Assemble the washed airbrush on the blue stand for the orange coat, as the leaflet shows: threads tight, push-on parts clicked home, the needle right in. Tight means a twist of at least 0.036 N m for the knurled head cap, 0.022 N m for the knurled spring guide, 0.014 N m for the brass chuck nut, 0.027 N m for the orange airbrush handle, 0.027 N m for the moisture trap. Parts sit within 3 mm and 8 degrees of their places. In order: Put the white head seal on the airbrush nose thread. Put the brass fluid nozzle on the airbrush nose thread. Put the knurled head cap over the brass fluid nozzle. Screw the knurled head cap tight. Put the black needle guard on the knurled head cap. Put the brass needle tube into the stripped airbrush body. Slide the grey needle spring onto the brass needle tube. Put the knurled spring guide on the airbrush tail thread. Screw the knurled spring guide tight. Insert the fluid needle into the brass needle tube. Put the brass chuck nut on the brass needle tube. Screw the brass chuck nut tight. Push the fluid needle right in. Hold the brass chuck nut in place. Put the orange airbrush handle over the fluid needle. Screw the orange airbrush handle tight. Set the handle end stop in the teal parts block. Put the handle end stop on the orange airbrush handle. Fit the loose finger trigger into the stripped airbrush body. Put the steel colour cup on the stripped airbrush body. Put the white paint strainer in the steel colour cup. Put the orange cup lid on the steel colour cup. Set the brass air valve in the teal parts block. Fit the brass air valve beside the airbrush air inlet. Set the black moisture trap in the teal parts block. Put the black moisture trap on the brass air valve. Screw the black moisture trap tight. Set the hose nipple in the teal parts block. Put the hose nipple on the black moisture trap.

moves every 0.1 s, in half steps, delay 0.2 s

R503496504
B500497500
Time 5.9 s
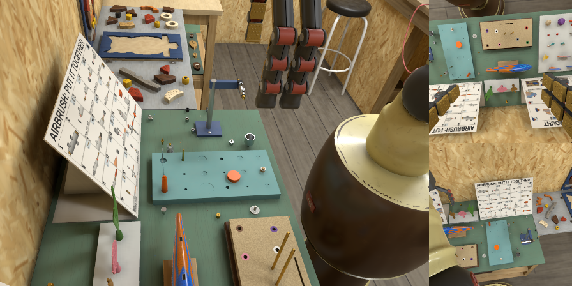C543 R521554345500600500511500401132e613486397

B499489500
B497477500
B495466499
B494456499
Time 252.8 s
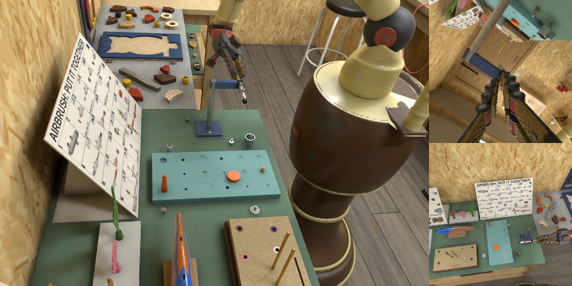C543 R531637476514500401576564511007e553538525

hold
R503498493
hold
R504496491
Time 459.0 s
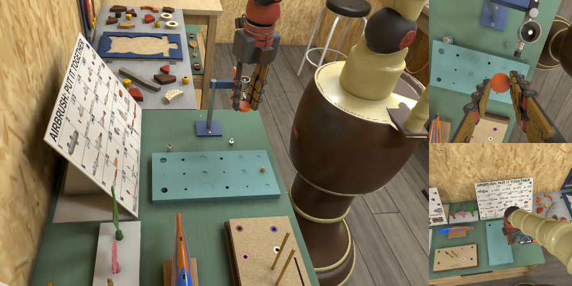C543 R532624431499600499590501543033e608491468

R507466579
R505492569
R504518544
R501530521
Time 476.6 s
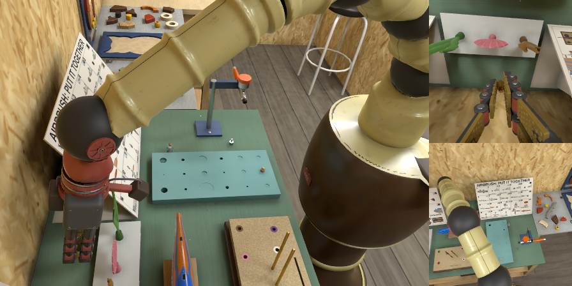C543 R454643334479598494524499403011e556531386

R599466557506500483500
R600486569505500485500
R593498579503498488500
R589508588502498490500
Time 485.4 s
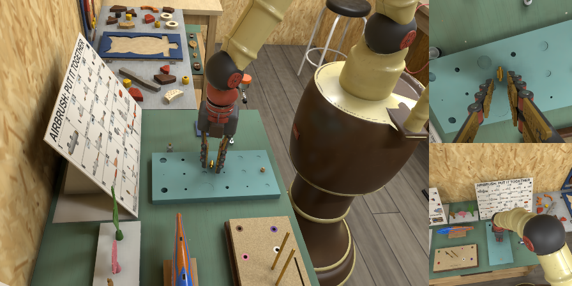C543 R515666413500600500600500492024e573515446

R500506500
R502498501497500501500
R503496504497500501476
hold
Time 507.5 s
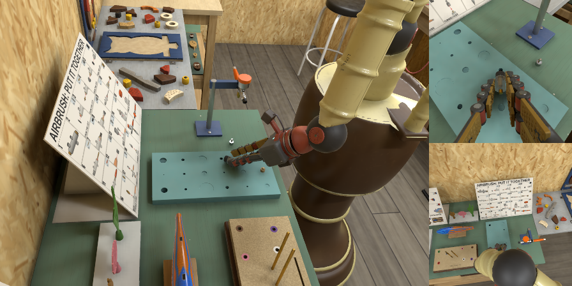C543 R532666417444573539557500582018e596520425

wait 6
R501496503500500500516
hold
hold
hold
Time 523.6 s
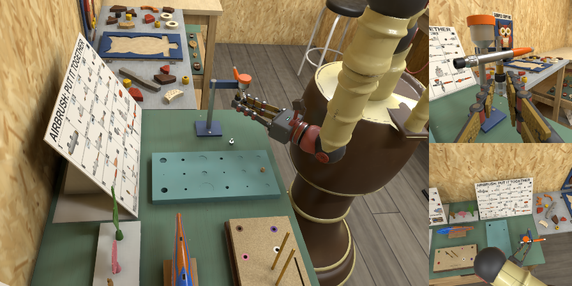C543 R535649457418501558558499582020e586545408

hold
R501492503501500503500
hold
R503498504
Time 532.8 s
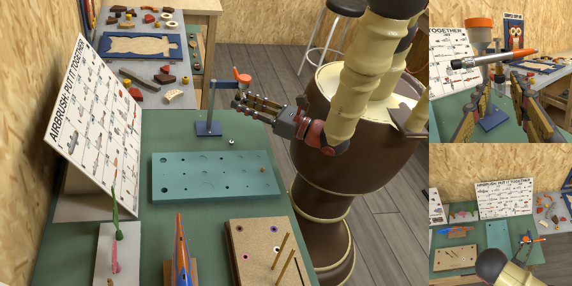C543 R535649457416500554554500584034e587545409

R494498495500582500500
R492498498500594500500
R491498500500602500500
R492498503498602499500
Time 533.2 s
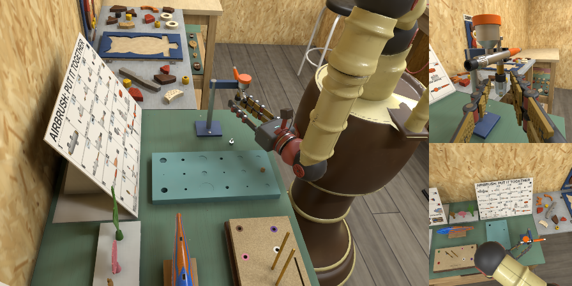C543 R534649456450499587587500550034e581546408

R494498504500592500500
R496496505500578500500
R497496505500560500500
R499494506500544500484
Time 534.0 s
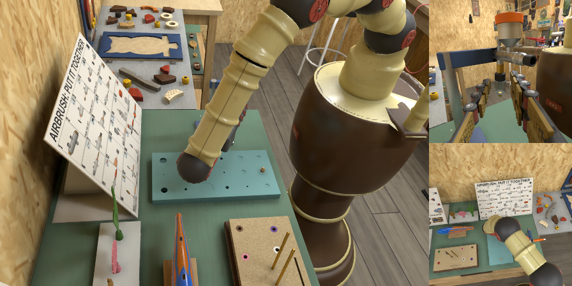C543 R531649456541500591591500459034e550559423

hold
R501496503500498500495
R503496504500488500500
R504496502500474500500
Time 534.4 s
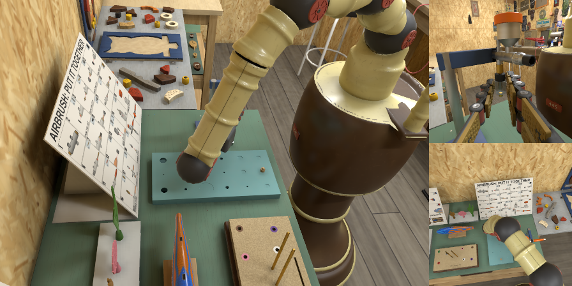C543 R531649456541500591591500459020e550560423

R506494501500460500500
R506494501500450500500
R508494502500438500500
R510492502500426500500
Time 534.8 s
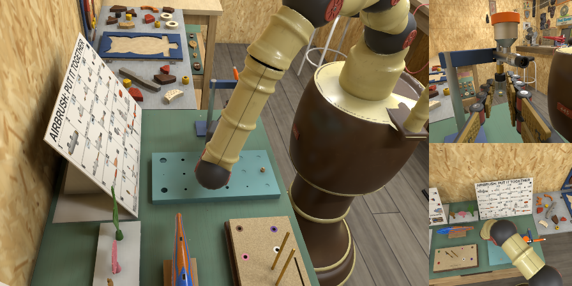C543 R532649456521500598598500479020e555557419

R512492503500416500500
R511492505502414501500
R510492507502416501500
R509492509502420501500
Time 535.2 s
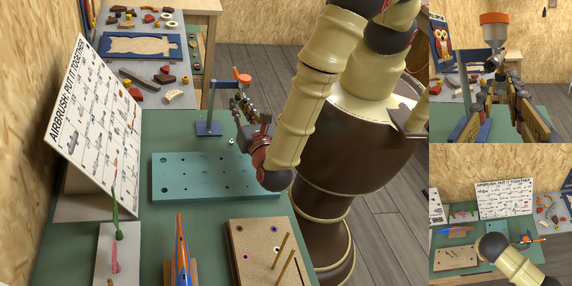C543 R533649456467501595595500533020e571548411

R507492508499432502500
R506492507501444503500
R504492506501458503500
R504492506501468503515
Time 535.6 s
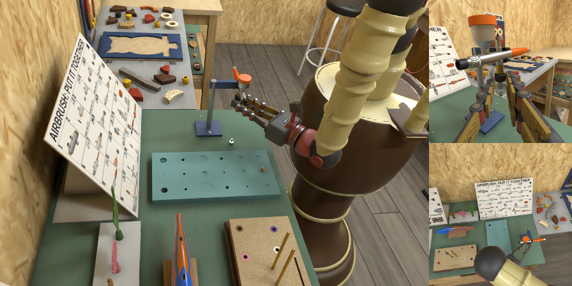C543 R535649457423501564564500577020e586544409

R503494504499482502514
hold
hold
hold
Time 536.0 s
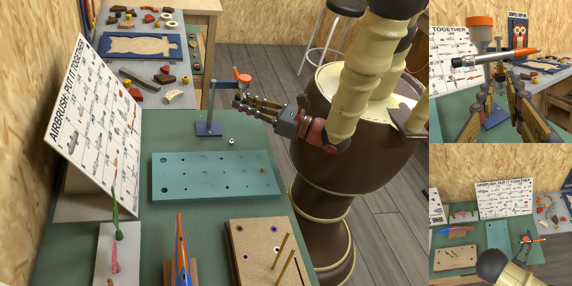C543 R535649457412501547547499588020e587546410

hold
hold
hold
R501496503499502502500
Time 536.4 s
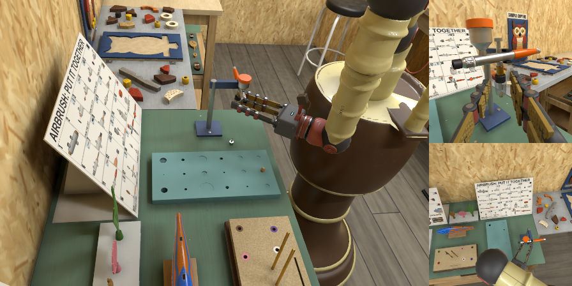C543 R535649457412500548548500588034e587546410

R501498503499516502500
R500500500500532500500
R498500495500550500500
R496498494500564500500
R493498497500582500500
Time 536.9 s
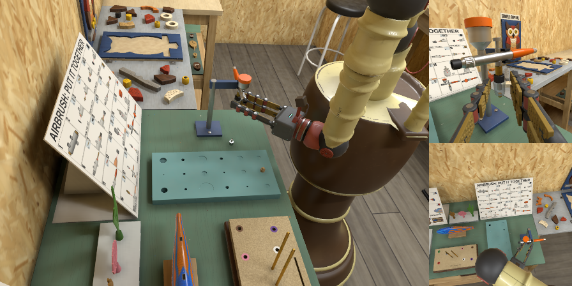C543 R535649457418500557557500582034e587545409

R492498498500596500500
R491498500499602502500
R493498501499602502500
R494498504500592500500
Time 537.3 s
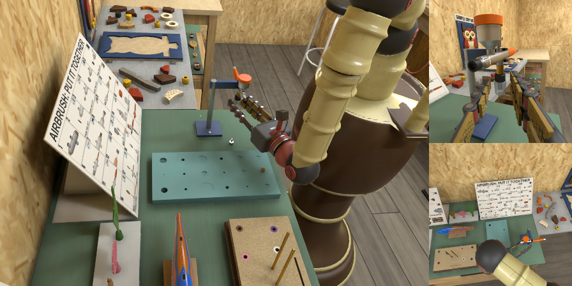C543 R534649456458500591591500542034e576547409

R496496505500578500500
R497496505500560500500
R500494504500544500484
R500496504500524500500
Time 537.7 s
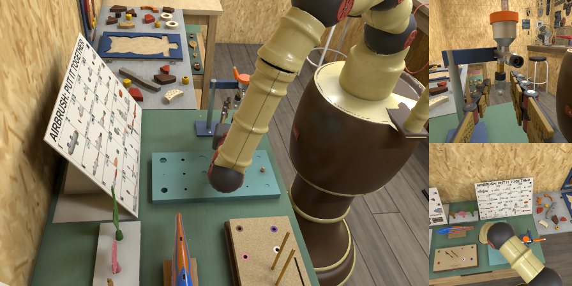C543 R532650456521500598598500479034e556556418

R501496503
R504496502502502501500
R504496502
R501496503500500500500
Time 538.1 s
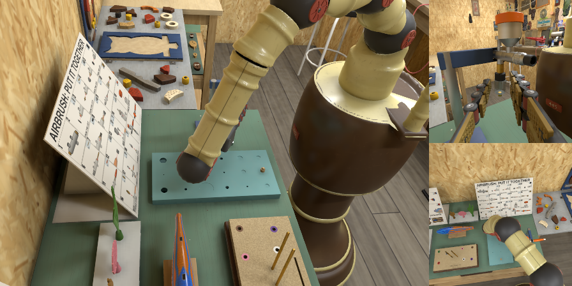C543 R531649456540500592592500460030e550560423

R500496504500500500495
hold
hold
R503496504500486500500
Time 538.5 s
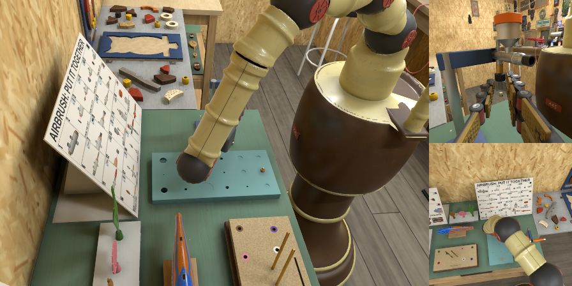C543 R531649456541500591591500459020e550560423

R504496502498472499500
R506494501498458499500
R506494501500450500500
R508494502502438501500
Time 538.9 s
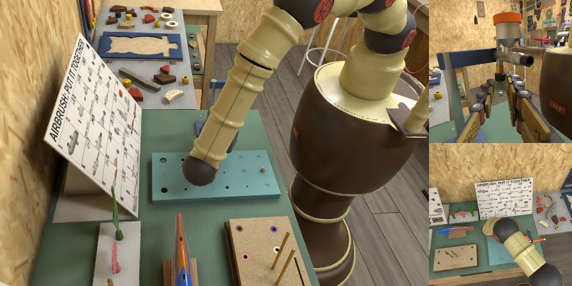C543 R531649456533500595595500467020e552558421

R510492502500428500500
R509492504500418500500
R511492505500412500500
R510492507502414501500
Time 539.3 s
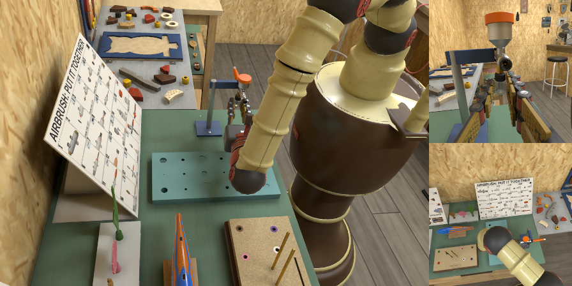C543 R533649456490500600600500510020e566551413

R510492507502422501500
R507492508501434503500
R506492507501444503500
R504492506501458503500
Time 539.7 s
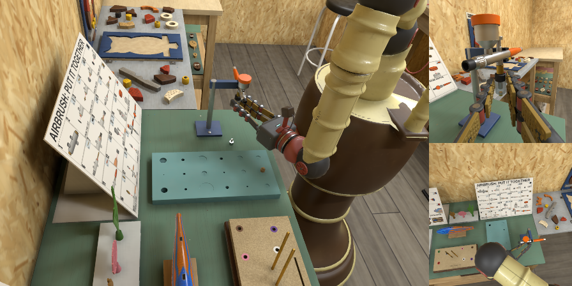C543 R534649456435501576576499565020e584544409

R504492506499468502515
R503492504498484504514
hold
R501496503501502503500
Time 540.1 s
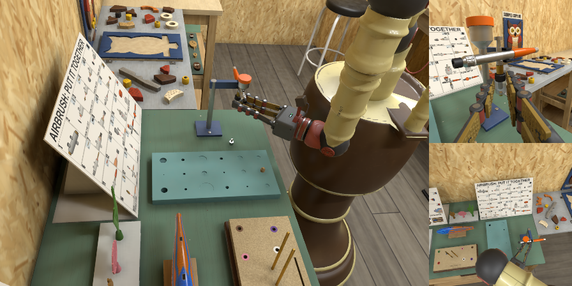C543 R535649457413501550550499587020e588545410

hold
R501498503500500500500
R501496503500502500500
R502498501500514500500
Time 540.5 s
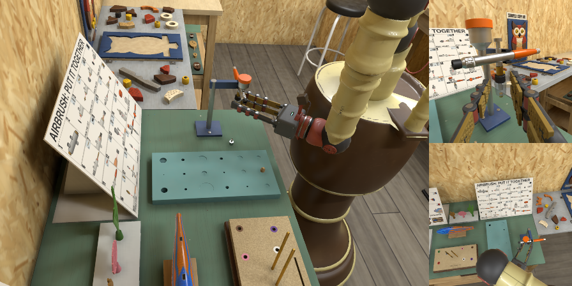C543 R535649457412500548548500588034e587546410

R500500500500532500500
R497502496499550502500
R495500496500566500500
R494498495500582500500
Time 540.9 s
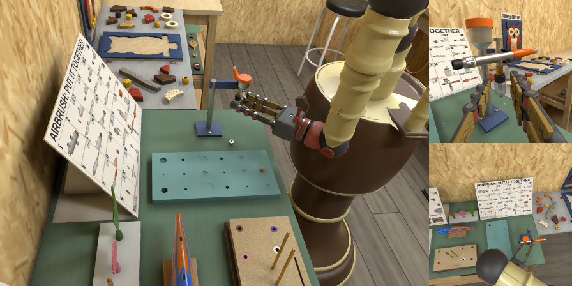C543 R535649457417500556556500583034e587545409

R493496497500596500500
R493498501499602502500
R492498503500602500500
R493498506500592500500
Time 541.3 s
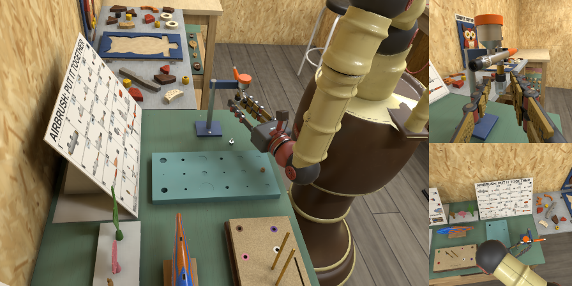C543 R534649456458499591591500542034e577547409

R496496505500578500500
R499496506500560500500
R500496504500544500483
R501496503500526500500
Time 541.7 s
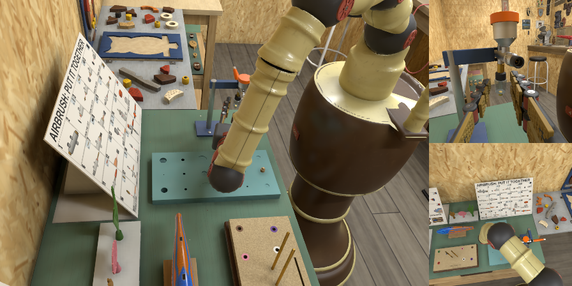C543 R531649456520500598598500480034e557556418

R501496503
hold
hold
hold
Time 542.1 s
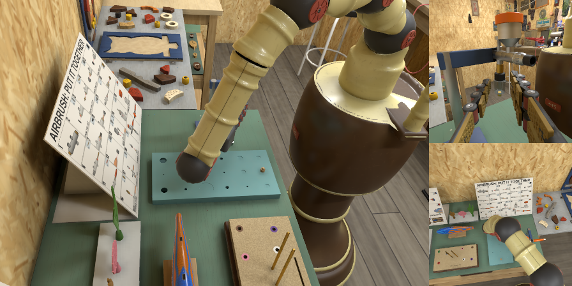C543 R531649456541500591591499459033e550560423

hold
hold
R503496504500498500496
R503496504500488500500
R504496502500474500500
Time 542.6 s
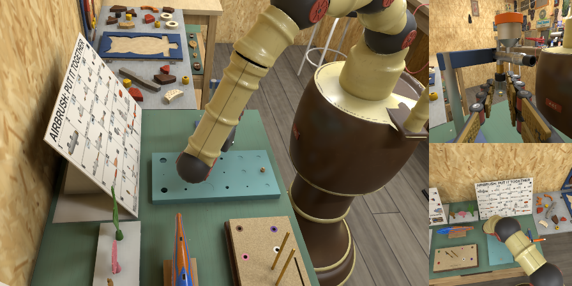C543 R531649456541500591591499459020e550560423

R506494501500460500500
R508494502500450500500
R508492502500438500500
R510492502500426500500
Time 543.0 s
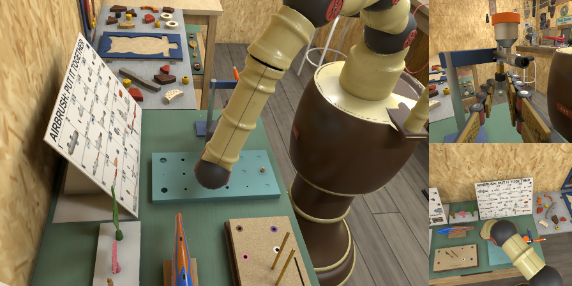C543 R532649456521500598598499479020e555557419

R512492503502416501500
R511492505502412501500
R510492507502416501500
R508492506499422502500
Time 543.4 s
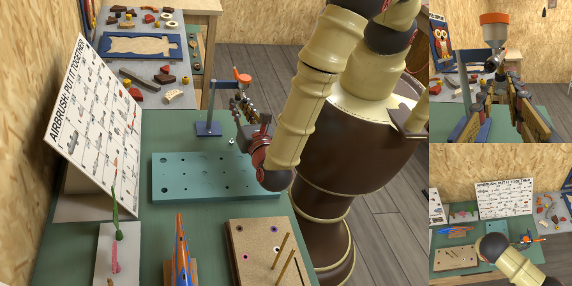C543 R533649456468501595595500532020e572548411

R507492508501432503500
R506492507501444503500
R504492506501458503500
R504494506499468502514
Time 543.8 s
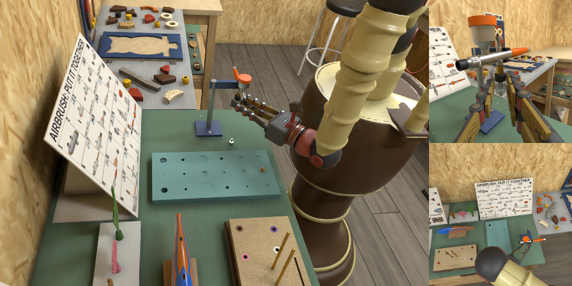C543 R535649457423501564564500577020e586544409

R503494504501482503500
R503494504501494503500
Re487504485
hold
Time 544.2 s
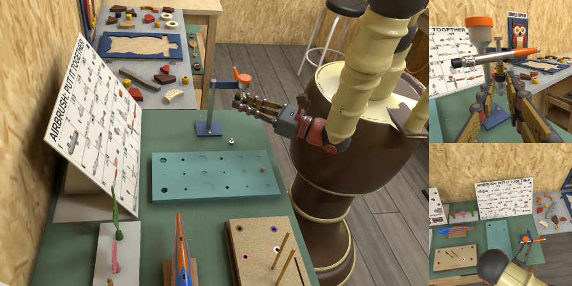C543 R535649457412501547547500588020e588546410

hold
hold
hold
R501498503500502500500
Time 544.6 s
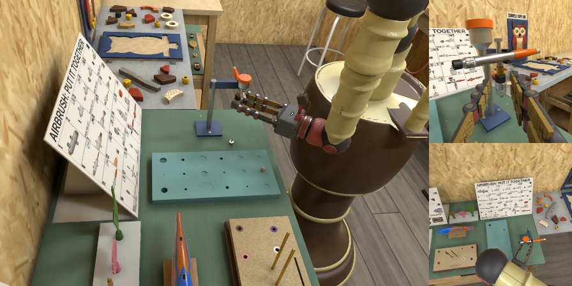C543 R535649457412500548548500588035e587546409

R502498501500514500500
R500500500500532500500
R497500496500550500500
R495500496500566500500
R494498495500582500500
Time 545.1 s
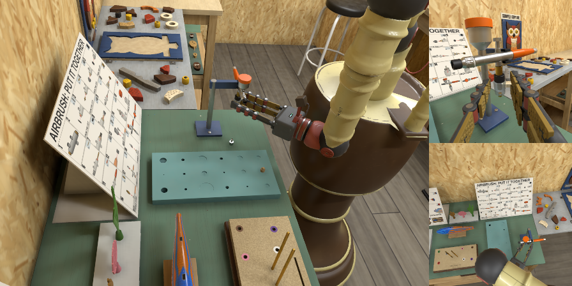C543 R535649457417500556556500583035e587545409

R493498497499596502500
R491498500499602502500
R492498503500602500500
R494496504498592499500
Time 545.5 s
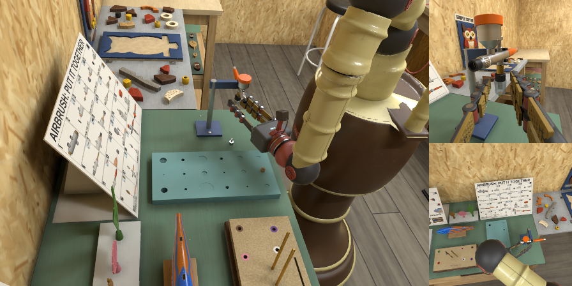C543 R534649456458499591591500542035e576547409

R496496505500578500500
R497496505500560500500
R500496504502544501483
R501494503502524501500
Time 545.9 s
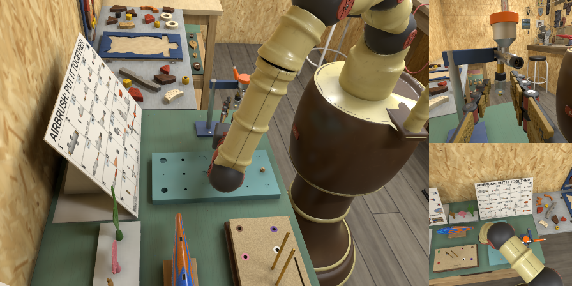C543 R532649455521500598598500479034e556556418

hold
R503496504500502500500
hold
hold
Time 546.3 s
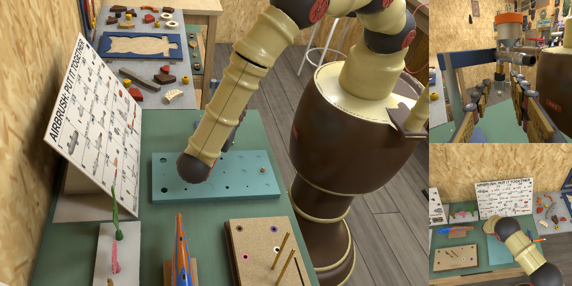C543 R531649456540500592592500460034e550560423

hold
hold
hold
R502498501500500500496
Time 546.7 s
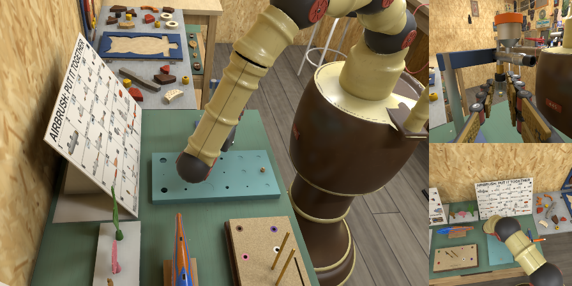C543 R531649456541500591591500459020e550560423

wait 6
R502496501500486500500
R504496502500474500500
R506496501500460500500
R508494502500450500500
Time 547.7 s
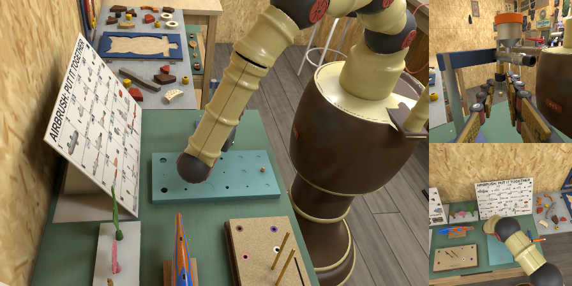C543 R531649456538500592592500462020e550559423

R508494502499436502500
R510492502499426502500
R512492503500418500500
R511492505502414501500
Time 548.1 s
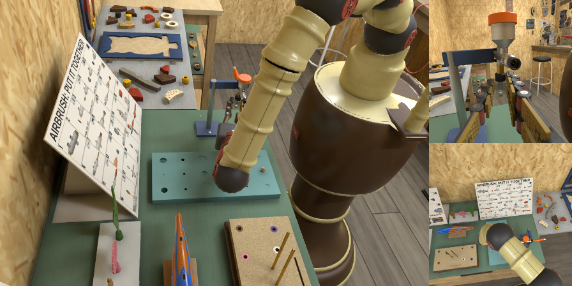C543 R532649456504500600600500496020e562553415

R511492505502414501500
R508492506502420501500
R507492508500432500500
R506494507499444502500
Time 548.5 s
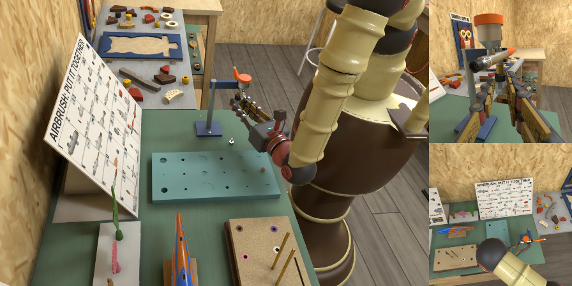C543 R534649456447500585585500553020e580545409

R504494506501456503500
R505494504501466503515
R503494504499482502514
hold
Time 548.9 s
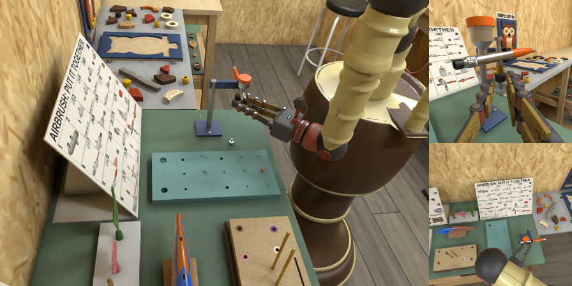C543 R535649457416501555555499584020e587545409

hold
hold
hold
R501498503500502500500
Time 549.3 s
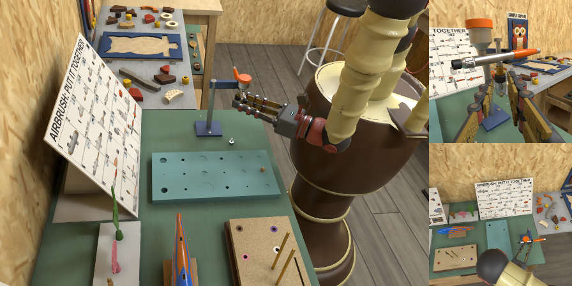C543 R535649457412500548548500588028e587546410

R502498501500514500500
R500500500500532500500
R497500496499550502500
R495500496500566500500
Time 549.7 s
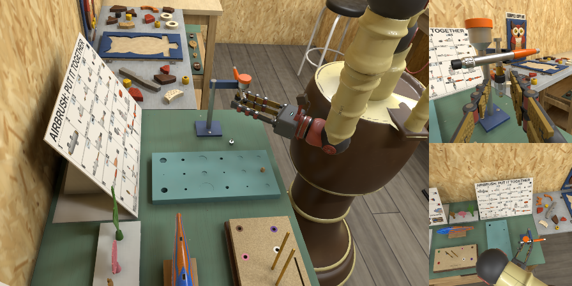C543 R535649457414500551551500586034e587545410

R494498495500582500500
R493498497500596500500e411526507
R491498500499602502500e391540522
R490498502500602500500
